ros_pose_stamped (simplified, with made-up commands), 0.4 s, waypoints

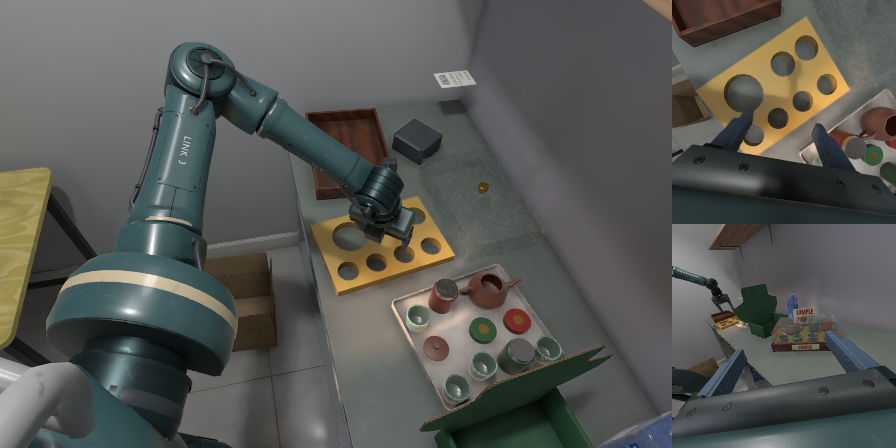R 419 -377 866, 42 90 -7, 91 -42 8, 110. L 329 548 785, 14 32 -94, 92 -39 1, 82. Base. Camera 251 25 1479, -2 61 -79, 100 7 2
right_pose: {position: {x: 0.4186, y: -0.3767, z: 0.8662}, orientation: {x: -0.602, y: -0.416, z: -0.589, w: 0.344}}
right_gripper: {position: 0.1100}
left_pose: {position: {x: 0.3286, y: 0.5477, z: 0.7849}, orientation: {x: -0.820, y: -0.544, z: -0.149, w: 0.095}}
left_gripper: {position: 0.0820}
base: {forward: 0.0000, left: 0.0000, turn_left: 0.000}

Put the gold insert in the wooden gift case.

right_pose: {position: {x: 0.4185, y: -0.3767, z: 0.8662}, orientation: {x: -0.602, y: -0.416, z: -0.589, w: 0.344}}
left_pose: {position: {x: 0.3281, y: 0.5695, z: 0.7621}, orientation: {x: -0.794, y: -0.584, z: -0.139, w: 0.099}}
base: {forward: 0.0000, left: -0.0001, turn_left: 0.000}
